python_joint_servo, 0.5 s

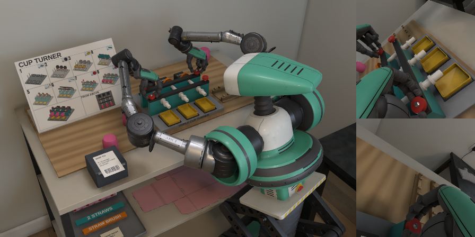R joints 148 2 -143 54 -52 113 -41, 608 -169 128, 0 0 -100, -41 -91 0, 17, tips 19 28 124, 25 55 124, 7 65 129, -10 43 56, -22 41 51. L joints 116 32 -74 64 123 -97 -65, 593 115 127, 0 0 -100, 27 96 0, 24, tips 15 -29 124, 23 -68 125, 7 -67 124, -10 -40 65, -21 -39 59. Torso joints 110. Base. Camera -504 976 1064, 58 -54 -61, -68 -73 -1
right.servo_j([2.579, 0.027, -2.489, 0.941, -0.916, 1.964, -0.707])
right.gripper.move(0.017)
right.move_thumb(0.019, 0.028, 0.124)
right.move_index(0.025, 0.055, 0.124)
right.move_middle(0.007, 0.065, 0.129)
right.move_ring(-0.010, 0.043, 0.056)
right.move_little(-0.022, 0.041, 0.051)
left.servo_j([2.020, 0.557, -1.296, 1.115, 2.139, -1.690, -1.131])
left.gripper.move(0.024)
left.move_thumb(0.015, -0.029, 0.124)
left.move_index(0.023, -0.068, 0.125)
left.move_middle(0.007, -0.067, 0.124)
left.move_ring(-0.010, -0.040, 0.065)
left.move_little(-0.021, -0.039, 0.059)
torso.move(0.110)
base.move(0.000, 0.000, 0.000)

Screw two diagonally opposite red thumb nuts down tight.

right.servo_j([2.585, 0.028, -2.486, 0.956, -0.914, 1.960, -0.706])
right.gripper.move(0.042)
right.move_thumb(0.016, 0.020, 0.125)
right.move_index(0.023, 0.077, 0.125)
right.move_middle(0.006, 0.074, 0.125)
right.move_ring(-0.010, 0.041, 0.063)
right.move_little(-0.021, 0.039, 0.057)
left.servo_j([2.054, 0.736, -1.353, 1.415, 2.023, -1.388, -0.618])
left.gripper.move(0.032)
left.move_thumb(0.015, -0.023, 0.124)
left.move_index(0.023, -0.071, 0.126)
left.move_middle(0.007, -0.070, 0.125)
left.move_ring(-0.010, -0.040, 0.066)
left.move_little(-0.021, -0.040, 0.059)
base.move(0.000, 0.000, -0.001)
